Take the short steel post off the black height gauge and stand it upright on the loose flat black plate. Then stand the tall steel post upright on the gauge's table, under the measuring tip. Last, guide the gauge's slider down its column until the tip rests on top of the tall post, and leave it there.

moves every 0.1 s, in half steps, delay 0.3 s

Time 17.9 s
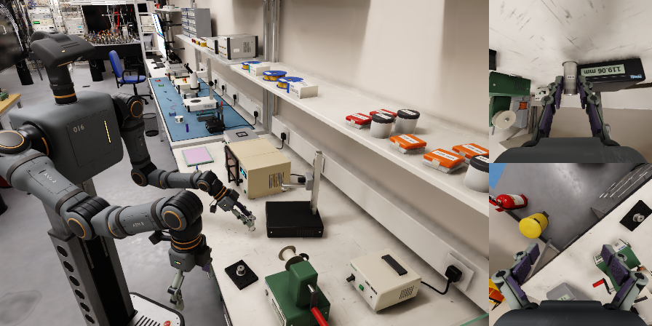C528 R467648374500600500543500590106e398619407 L502687488570569482525500597027e389660534

L604472567500486498500
L608488565500486500500
L603500551500486498500
L594506534500488498500
L573506517500490498500
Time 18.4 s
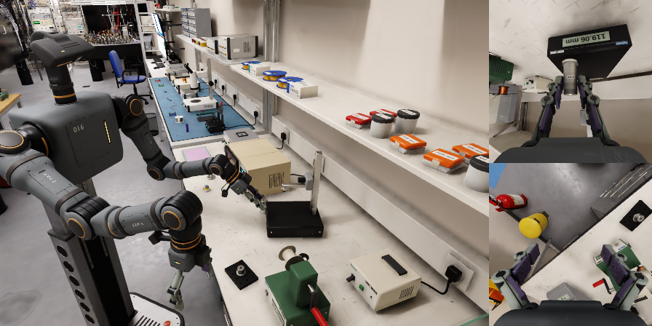C528 R467648374500600500543500590106e398620407 L517675497571569487519500598027e404657541

L550504503
L524502498
hold
hold
hold
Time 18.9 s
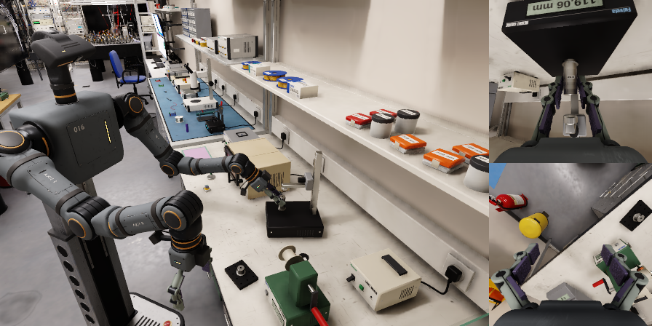C528 R467649374500600500543500590106e397620407 L534676503571569492512500599027e419651540

L496496500
hold
L498496500
L498500500
L498508500
L498518500
L498522500
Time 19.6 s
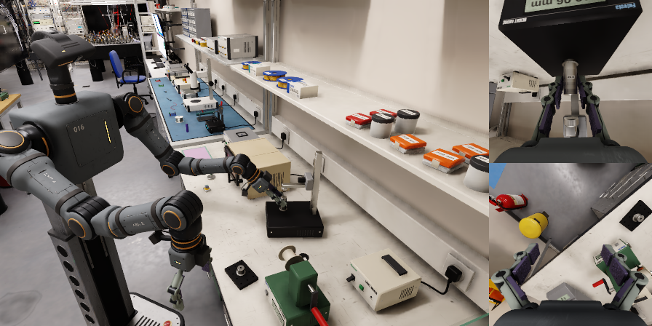C528 R467648374500600500543500590106e398620407 L535677503572569492512500599027e420650539

L498520500
L498514500
L496508502
hold
hold
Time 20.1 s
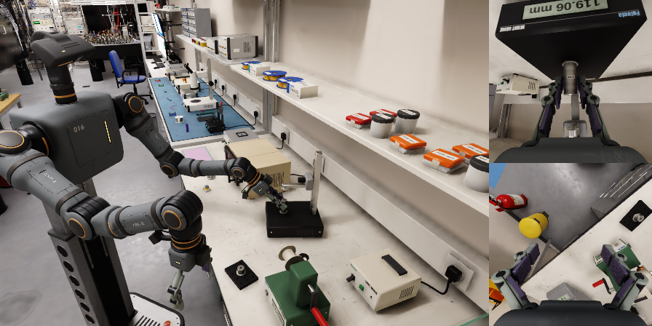C528 R467648374500600500543500590106e397620407 L535681503572569492512500599027e419651539

L496500500500498500500
hold
hold
hold
L498500500500500500533
